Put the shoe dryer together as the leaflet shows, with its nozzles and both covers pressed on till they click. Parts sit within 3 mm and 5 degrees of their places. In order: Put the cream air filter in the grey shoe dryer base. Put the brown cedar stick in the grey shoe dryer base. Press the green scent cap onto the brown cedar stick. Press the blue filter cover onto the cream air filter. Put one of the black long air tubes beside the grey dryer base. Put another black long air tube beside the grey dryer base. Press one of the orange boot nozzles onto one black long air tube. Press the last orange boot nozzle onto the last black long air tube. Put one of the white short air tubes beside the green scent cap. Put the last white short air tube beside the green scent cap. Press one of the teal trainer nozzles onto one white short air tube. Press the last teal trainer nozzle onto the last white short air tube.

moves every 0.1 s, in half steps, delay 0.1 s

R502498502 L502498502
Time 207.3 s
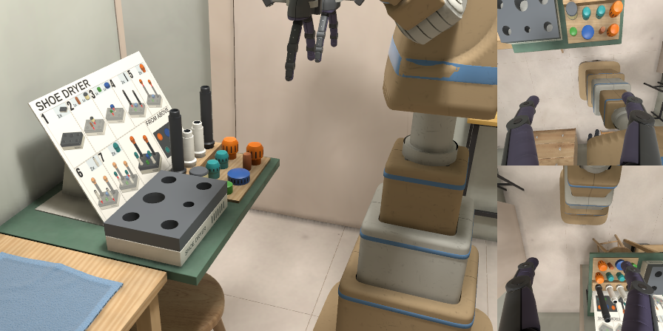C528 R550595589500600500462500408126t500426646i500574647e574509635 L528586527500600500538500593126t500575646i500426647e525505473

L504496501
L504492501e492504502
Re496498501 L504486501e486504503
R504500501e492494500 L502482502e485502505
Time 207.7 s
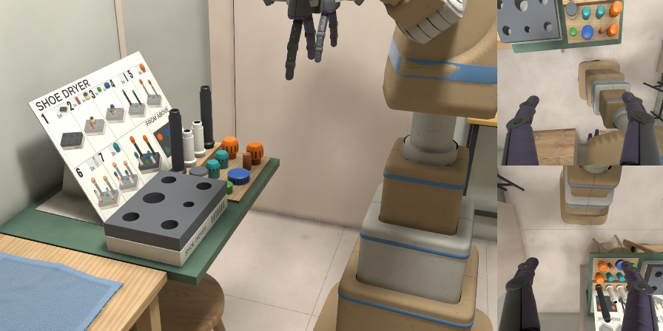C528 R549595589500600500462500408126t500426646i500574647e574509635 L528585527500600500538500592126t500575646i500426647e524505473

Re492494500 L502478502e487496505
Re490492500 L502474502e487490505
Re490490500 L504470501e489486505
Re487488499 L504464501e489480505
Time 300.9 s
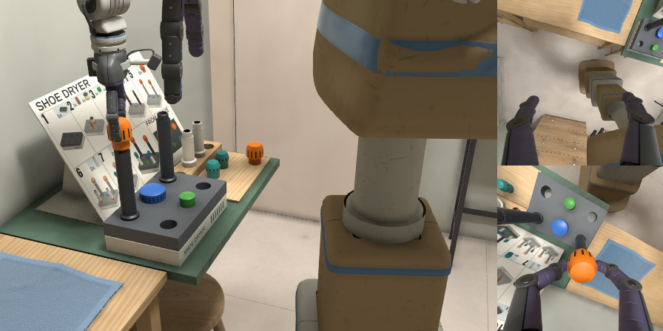C528 R442605486500600500507500400036t500476644i500528646e482511515 L486543385500600500506500600126t500575646i500426647e495471333

R505530503
R505530503
R507528503t500544473i500439455
R507524503
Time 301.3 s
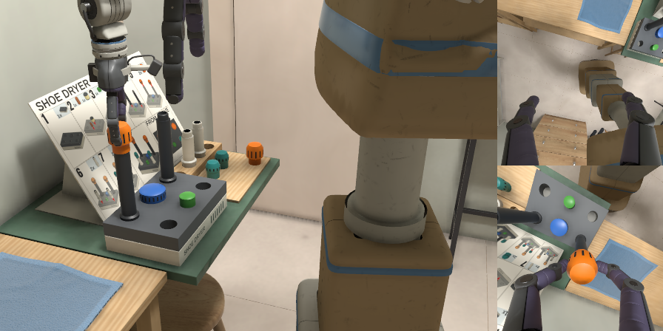C528 R441606486499600500507500400036t500477643i500529644e482513514 L486543385500600500506500600126t500575646i500426647e495471333

R507514503
R507504503
R506500501
R506498501
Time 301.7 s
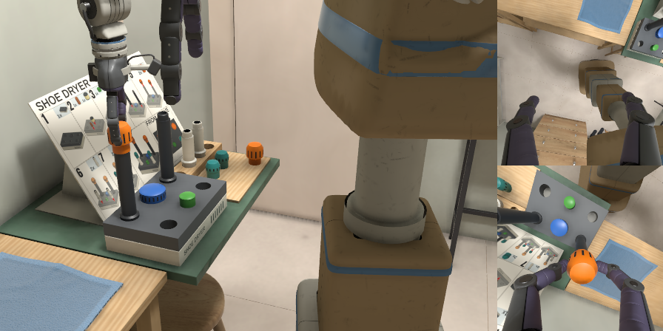C528 R441606486500600500507500400036t500476644i500529644e482513514 L485543385500600500506500600126t500575646i500426647e495471333

hold
hold
hold
hold
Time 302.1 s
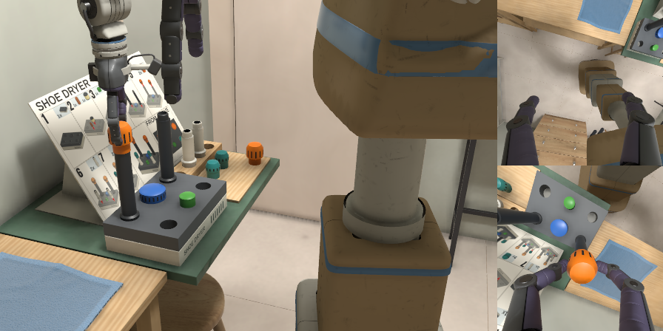C528 R442606486500600500507500400037t500476644i500529645e482512515 L485543385500600500506500600126t500575646i500426647e495471333

Rt500535482i500448471
Rt500513496i500479495
Rt500499500i500500501
Rt500497500i500502500
Rt500496500i500504500
Rt500492501i500505500
Rt500491502i500506501
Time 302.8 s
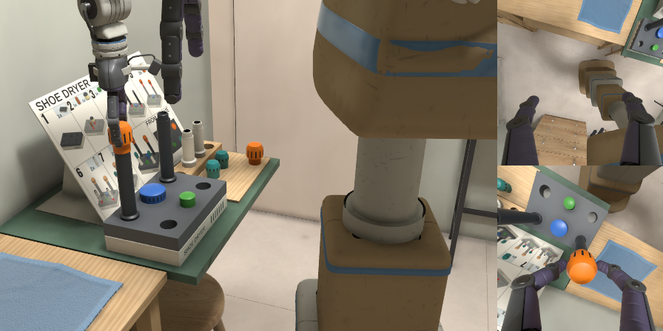C528 R442606486500600500507500400046t500470644i500533645e482513515 L485543385500600500506500600126t500575646i500426647e495471333

Rt500494501i500502501
R504492501
R502474502t500499500
R503456503
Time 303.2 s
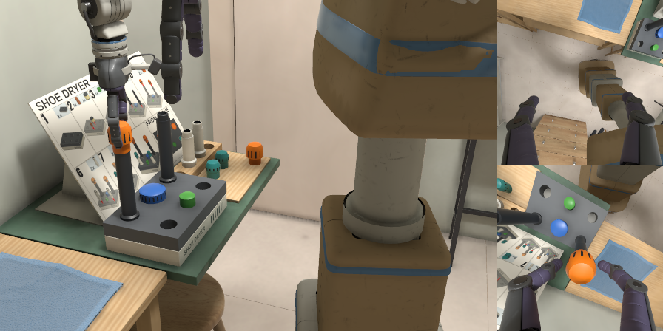C528 R442604486500600500507500400055t500464645i500535646e482511515 L485543385500600500506500600126t500575646i500426647e495471333

R507448505
R512452510e502464516
R523466520
R534480533
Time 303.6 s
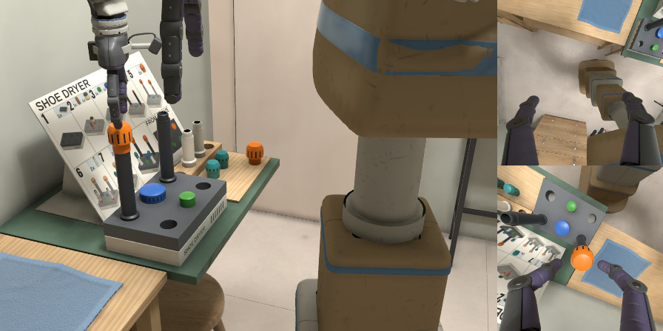C528 R444595488500600500507500400055t500464646i500535646e483504520 L485543385500600500506500600126t500575646i500426647e495470333

R549498553
R560510569
R569524579
R572530582
